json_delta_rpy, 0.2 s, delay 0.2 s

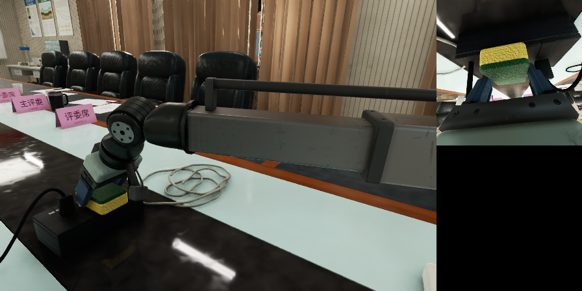R 520 960 82, 42 46 -78, -74 67 0, 67. Camera -5 790 359, 93 -15 -33, -15 -99 1

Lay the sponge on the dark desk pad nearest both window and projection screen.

{}
